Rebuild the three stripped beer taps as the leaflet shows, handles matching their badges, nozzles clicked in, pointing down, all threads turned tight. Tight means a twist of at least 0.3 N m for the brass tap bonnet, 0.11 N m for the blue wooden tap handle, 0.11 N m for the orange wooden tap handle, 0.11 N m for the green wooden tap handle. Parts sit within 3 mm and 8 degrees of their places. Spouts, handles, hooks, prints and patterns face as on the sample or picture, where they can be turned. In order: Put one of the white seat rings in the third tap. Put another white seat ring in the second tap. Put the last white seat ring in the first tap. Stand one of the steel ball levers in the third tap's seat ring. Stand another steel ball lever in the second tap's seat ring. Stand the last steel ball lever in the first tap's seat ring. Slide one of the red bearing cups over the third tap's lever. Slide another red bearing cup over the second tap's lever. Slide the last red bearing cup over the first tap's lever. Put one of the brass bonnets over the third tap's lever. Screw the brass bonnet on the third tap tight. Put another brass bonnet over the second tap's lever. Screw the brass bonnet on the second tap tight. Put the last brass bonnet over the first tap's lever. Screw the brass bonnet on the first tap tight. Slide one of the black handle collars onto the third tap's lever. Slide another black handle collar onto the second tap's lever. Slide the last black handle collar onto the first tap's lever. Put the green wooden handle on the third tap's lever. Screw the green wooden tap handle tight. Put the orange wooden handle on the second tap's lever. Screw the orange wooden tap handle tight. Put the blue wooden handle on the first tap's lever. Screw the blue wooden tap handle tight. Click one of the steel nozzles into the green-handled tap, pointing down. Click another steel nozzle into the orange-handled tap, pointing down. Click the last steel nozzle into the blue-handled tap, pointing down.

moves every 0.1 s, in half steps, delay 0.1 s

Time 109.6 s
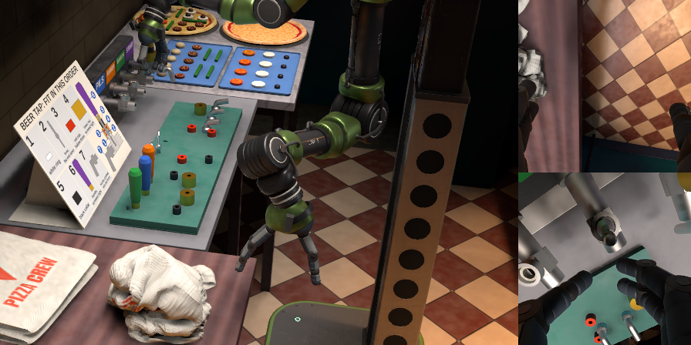C530 R436714768502600504555495583023t500479646i512520647m488520647e525659744 L521721545488598485599510487126t500575645i512426647m488426647e564674623

R532506372498500501500
R525506372496500501500
R523508372
R520508374496500501500
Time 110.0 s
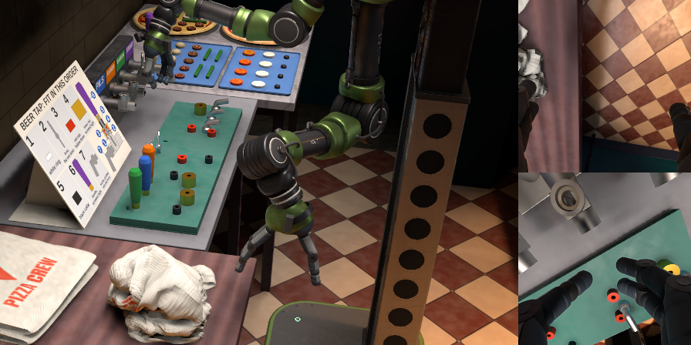C530 R441715746502600503555496583023t500479646i512520647m488520647e533665734 L521721544488598485599510487126t500575645i512426647m488426647e564674623

R519508372
R515510371497500503500
R513512374
R511514381
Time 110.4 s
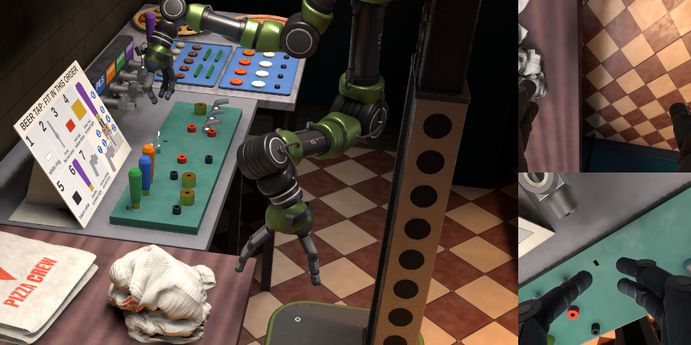C530 R444717724501600502555498583023t500479646i512520647m488520647e539668726 L521721545488598485599510487126t500575645i512426647m488426647e564674623

R510516396
R509518417496500501500
R507518443
R504514467
